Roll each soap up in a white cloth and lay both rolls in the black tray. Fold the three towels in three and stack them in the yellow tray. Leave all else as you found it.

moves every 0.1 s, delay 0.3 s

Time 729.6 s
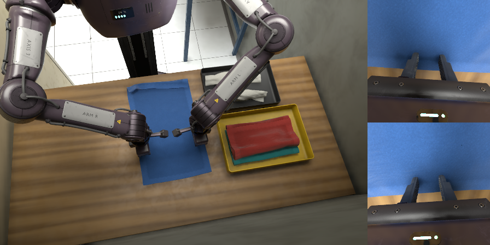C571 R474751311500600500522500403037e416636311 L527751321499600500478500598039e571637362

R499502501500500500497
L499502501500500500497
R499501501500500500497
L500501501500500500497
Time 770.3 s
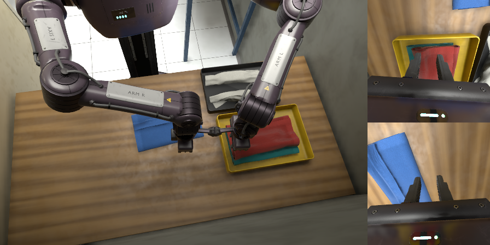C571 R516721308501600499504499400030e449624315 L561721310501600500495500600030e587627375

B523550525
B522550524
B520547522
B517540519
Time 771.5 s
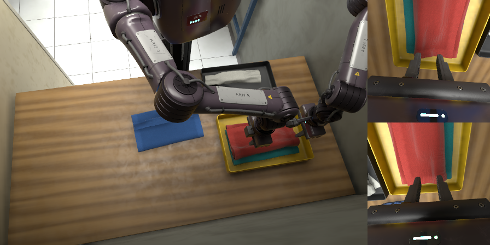C571 R574721313500600499517499401030e505624310 L618721321500600500482500598030e635626388

hold
hold
hold
hold
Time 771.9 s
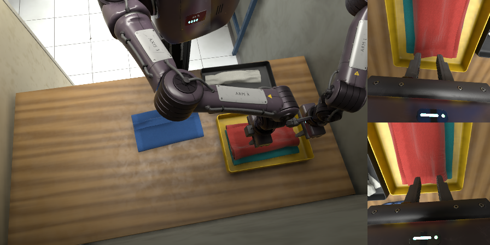C571 R575722313500600499517500402030e506625311 L619722321500600500482500598030e635627389

R499501499501500500503 L499501500501500500503
R499504498 L500504498e495498490
R499509495503500501500 L499508495503500501500e491496482
R499512492505500501500 L498510492505500501500
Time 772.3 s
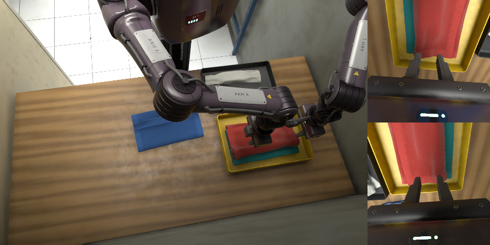C571 R574721313500600500517500401030e506624311 L619721321500600500482500598030e635627389

R498515489506500501500 L498514491506500501503
R498517487506500501500 L498516490506500501500
R498518488507500501500 L498516490506500501500
R498517489507500501500 L498516491507501501500
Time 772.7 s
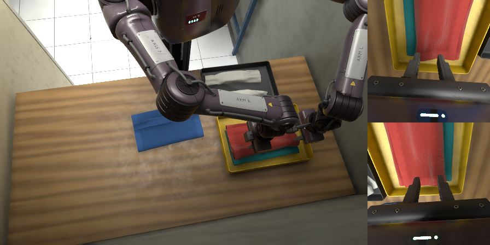C571 R575727309498600507517507402033e507628312 L619727317498600507482493598033e629627380

R499515490506500500500 L498514492506501501500
R498513491504500500500 L498512493504500500500
R498509494503500501500 L498508496503500500500
R498505498 L498504498502500500500
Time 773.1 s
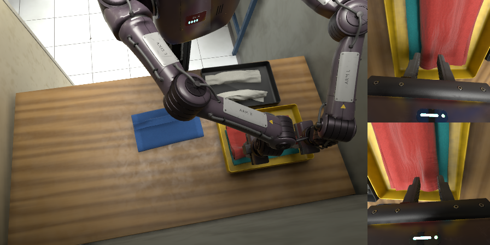C571 R574734304497599516517516403033e511634314 L619734313497599516483483597033e621632371

R498501500
hold
hold
hold
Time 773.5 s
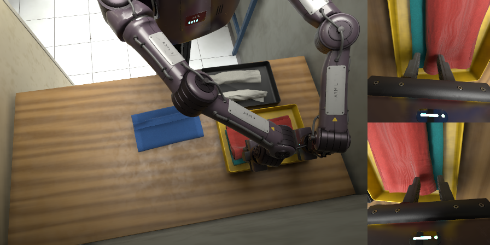C571 R575738301496598520517521404033e516638319 L618737311496598520483479596033e612636364

hold
R497498502 L498498503
hold
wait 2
R497501502501500499500 L499500503
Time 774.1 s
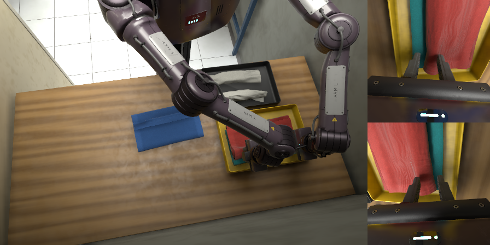C571 R575738301496598520517520404033e516638319 L618737311497598520483479596033e612636364

R497502503 L498502503
R496504504 L498505504
R497506504 L498507505
R497508505 L499508505
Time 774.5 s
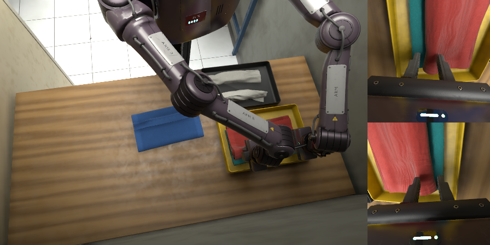C571 R574738302497598521517521404033e515638319 L618737311497598520483480596033e613636364

R497508505 L499508505
R497508504 L498508505
R497506503 L498506504
R497504503 L498503502
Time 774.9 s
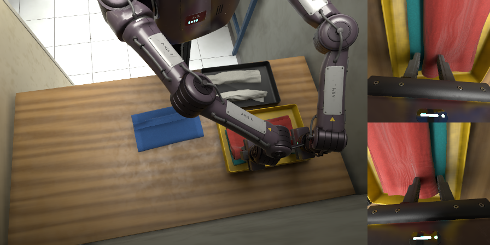C571 R574742303497598521517521404033e515641319 L618741313497598520483479596033e613639365

R498502502 L498502502500500500497
L498501502500500500509
hold
R497501502
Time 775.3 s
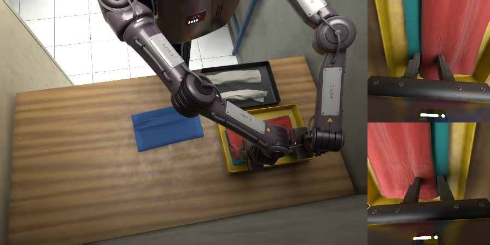C571 R574744304497598521517521404033e516642320 L618744313496598520483479596033e612640365

hold
hold
hold
R497500502500500500497 L499499502500500500497
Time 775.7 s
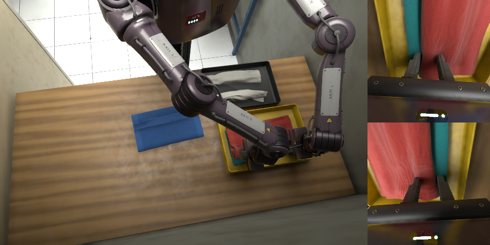C571 R574744304497598521517521404033e516642320 L618744313496598520483479596032e612640364

L499499502500500500496
L498499502500500500508
R497500502500500500496
hold
R498500502500500500497 L499499502500500500497
hold
R497500502500500500497
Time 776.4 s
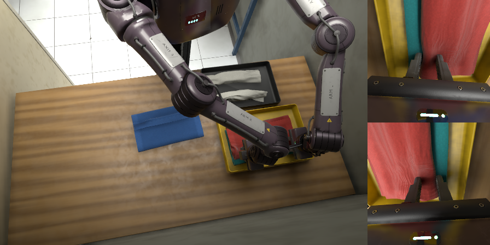C571 R574744304497598521517521404029e516642320 L618744313496598520483479596028e612640364

hold
R497499501500500500497 L499499502500500499497
hold
R498500502500500500497 L498499502500500500497
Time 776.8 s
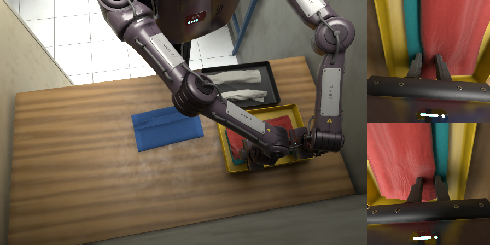C571 R574745304497598521517521404023e516642320 L618744313496598521483479596025e612640364

hold
R497499502500500500497 L499499501500500500497
R497499501
R497500501500500499497 L498499502500500500497
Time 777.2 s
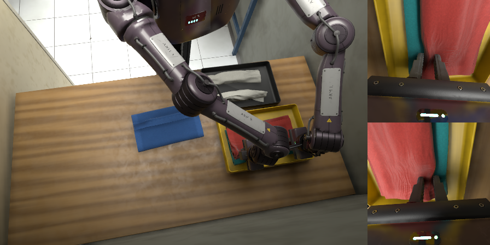C571 R574745304496598521517522404018e516642321 L618744313496598521483479596020e612640364

hold
R498499502500500500497 L499499502500500500497
R498499502
R497500502500500500497 L498499503500500499497
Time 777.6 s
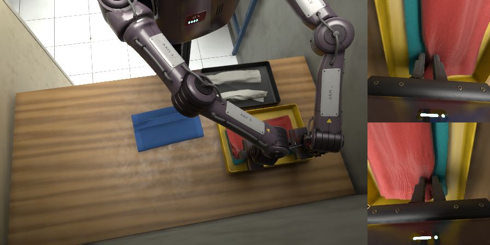C571 R574745304497598521517522404013e515642320 L618744313496598521483479596015e612640364

hold
L499499502500500500497
hold
hold
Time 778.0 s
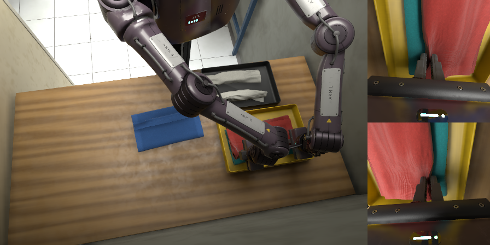C571 R574745304497598521517522404008e516642320 L618744313497598521483479596008e612640364

hold
hold
L498499502500500500508
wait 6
R498498502 L499498502
R498496502 L499496502
R497494502 L499494502
R497492501 L499492501
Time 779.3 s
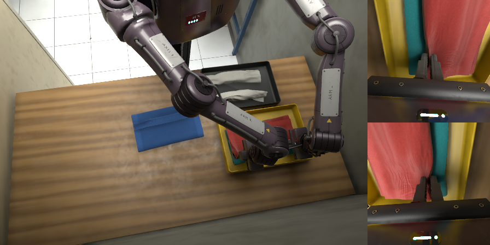C571 R574745304497598521517522404008e516642320 L618744313496598521483479596005e612640364

R498490501499500500500 L498489501
R498489500 L498488502
R497488500 L499488502
R497488501 L499488502
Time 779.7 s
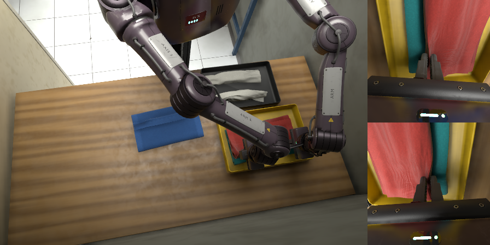C571 R574742304497598521517521404008e515640318 L618741313496598521483479596005e613638365

R498488502 L499488501
R497489501 L499488501
R497490501500500501500 L498489502
R498491501 L498491501e499492498
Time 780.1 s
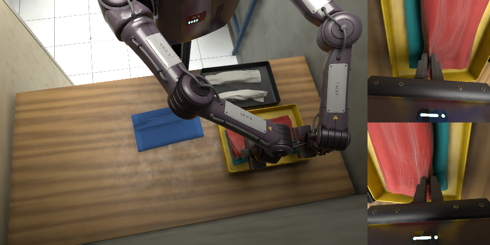C571 R574737304497598521517521404008e513637316 L619736313496598521483479596005e615635365

R498493502e504495502 L499493501e496493497
R497495501e504494504 L499494502e495497497
L499497501499499500500e496498497
hold
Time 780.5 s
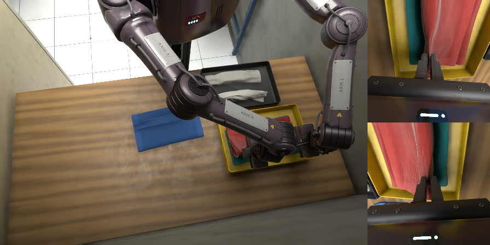C571 R574734304496598521517521404008e512635316 L618733313496598521483479596005e616632366

L499499502
hold
hold
hold
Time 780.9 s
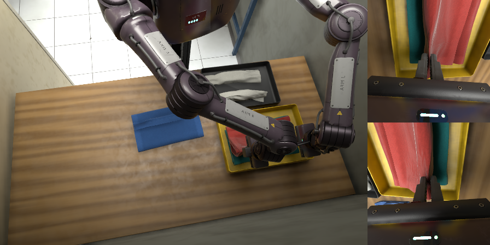C571 R574733304496598521517521404008e513634316 L619732313496598520483480596005e616631366

R498499501499500499500 L498498501
L499497500499500499500
R497498501498500500500 L499496499498501499500
R498497501497501499500 L499496498497501499500
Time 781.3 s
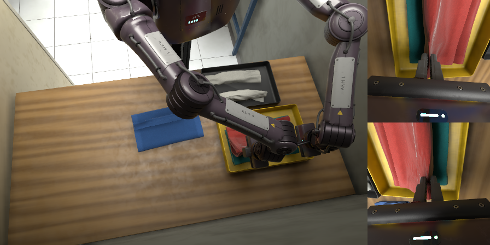C571 R574733304496598520517520404008e512634315 L619732313496598520483480596005e616630366

R498498500496501499500 L500495497497500499500
R497499500497500499500 L500495497497500499500
R498499501498500499500 L499496498
R498499501498500500500 L499497500499500500500
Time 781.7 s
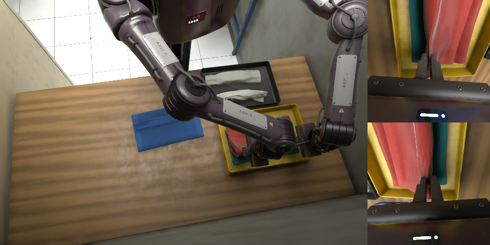C571 R574732303497599516517516403008e510633314 L619730311498599516483483597005e618629367

R498499501 L499498501499500500500
hold
hold
hold
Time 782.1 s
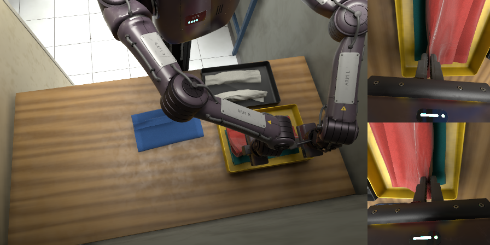C571 R574732303498599513517514402008e509632313 L619729310498599514483486598005e619628368

hold
R498500500 L499500501499500499500
R498501500499500500500 L499502500
R498503500498500499500 L499504499498500500500
R498505499497500499500 L499506498497500499500
R498507498496500499500 L499508497496500499500
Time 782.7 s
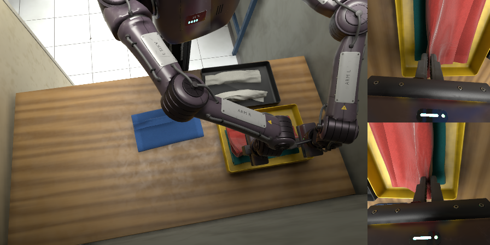C571 R574732303498599513517514402008e510632313 L619729310498599513483486598005e619628369

R498508498496500499500 L499509497495500499500
R499508498496500499500 L499510498495500499500
R499508499495500499500 L500510498495500499500
R499508499496500499500 L499509498496500499500
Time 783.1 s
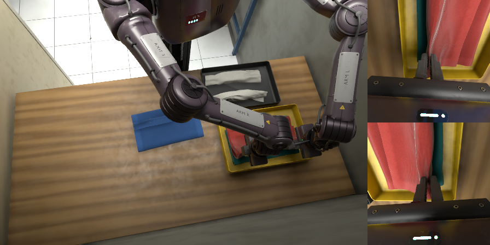C571 R574735302499600508517508402008e509634313 L619733309499600509483491598005e621630370

R499507499497500499500 L499507499497500499500
R498505500497500500500 L499505500497500499500
R498502501 L498503500
L499501501
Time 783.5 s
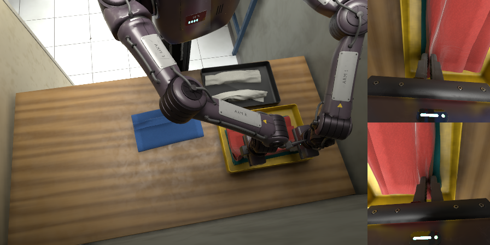C571 R574739301500600502517502401007e509635313 L620738307500600502483498598005e622633372

hold
R498500500
hold
R498499501
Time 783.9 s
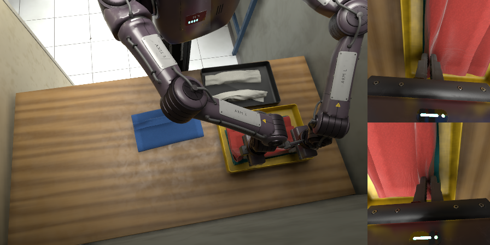C571 R574740301500600500517500401007e509636314 L620739307501600500483500599005e623633373

hold
R498499500499500499518 L498499501500500500521
hold
R498499501500500500500
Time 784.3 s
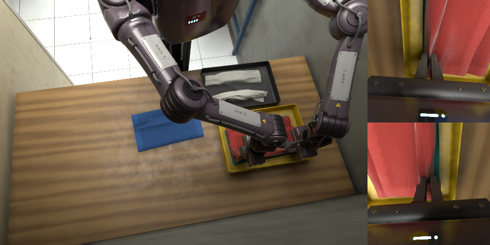C571 R574740301500600500517500401007e509636314 L620739307501600500483500599005e623633373

hold
hold
hold
hold
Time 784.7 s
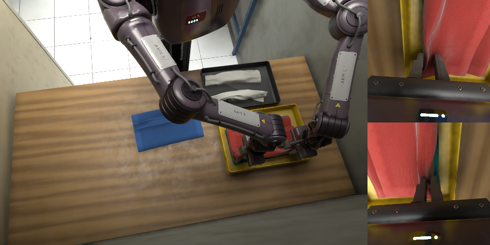C571 R574740301500600500517500401014e509636313 L620739307500600500483500599026e623633373

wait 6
R499499501
hold
R499499500
hold
hold
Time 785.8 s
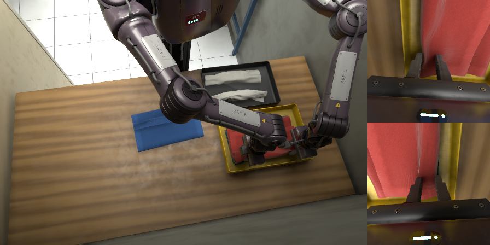C571 R574740301500600500517500401025e509636313 L620739307500600500483500599026e623633373

hold
R498496501 L499496501
R498493502 L499492501
R498487503500499500500 L499487503
R497482505 L498483505
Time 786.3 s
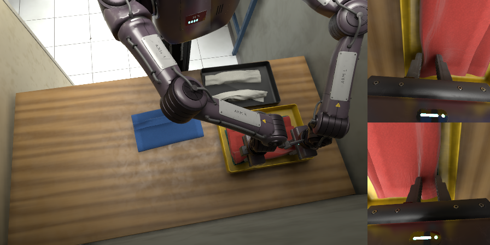C571 R574740301500600500517500401025e509636313 L620739307500600500483500599026e623633373

R497478507 L497479507
R497476508 L497477509
R497478508 L497479509
R497482508 L497482509
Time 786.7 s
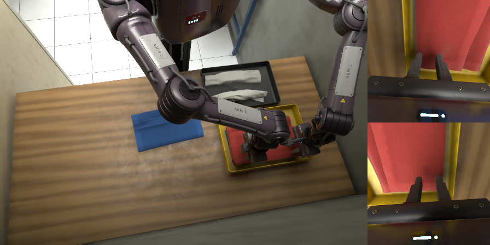C571 R574734302500600500518500402025e508633312 L620733308501600500483500598026e625630374

R498487506 L498487506
R498492504 L498492504
R498496501
L499498501
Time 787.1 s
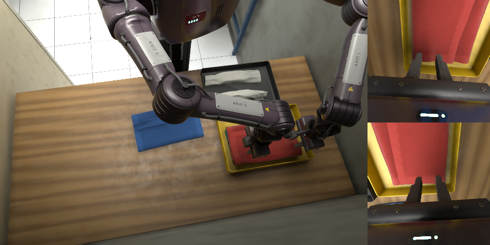C571 R574725306500600500518500402025e505627310 L619725312501600500483500599026e629625379

R498499501
hold
L498500501499500500510
L498501503
L498504505
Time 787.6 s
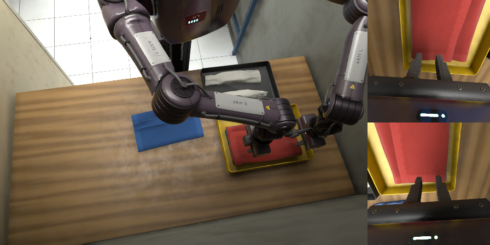C571 R573724306500600500518500402025e504627310 L619724312500600500483500599026e630624380

L497508509
L496512513
L496516516e503505504
L496518517
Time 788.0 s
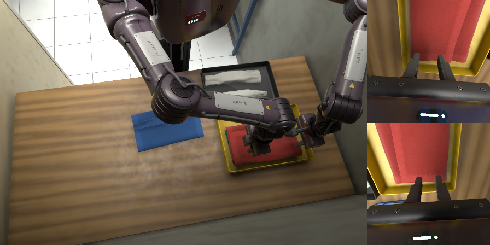C571 R573724306500600500518500402025e504627310 L619725314500600499483501599036e631625382

L495518518
L495518518
L496517516
L496514513500500501500
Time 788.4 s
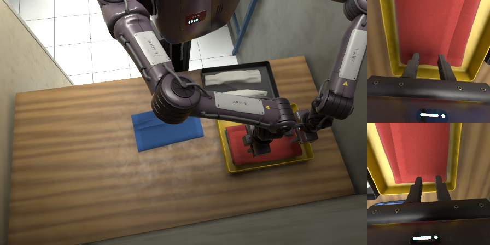C571 R573724306500600500518500402025e504627310 L618732320500600499483501598036e632627384

L497509510
L498505506
L498502503
hold
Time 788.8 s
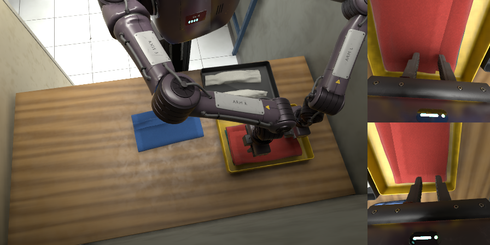C571 R573724306500600500518500402025e504627310 L616740326500600499483500598036e634631388

hold
hold
hold
hold
L499499499
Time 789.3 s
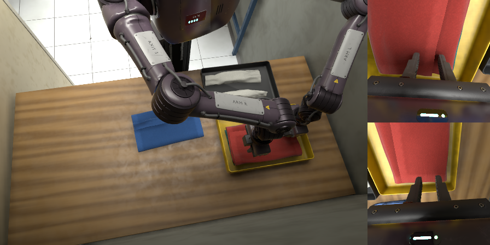C571 R573724306500600500518500402025e504627310 L616741328499600499483500598036e635632388

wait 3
L499500501
L499501501
L499503501
L499505501500500499500
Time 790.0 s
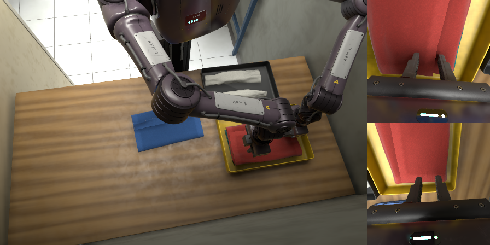C571 R573724306500600500518500402025e504627310 L616741327499600499483500598036e635632388

L499506501
L499505501
L499503501
L499502501
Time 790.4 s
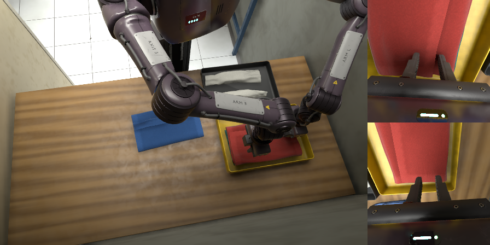C571 R573724306500600500518500402025e504627310 L616743328500600500483500598036e634633387

hold
hold
hold
hold
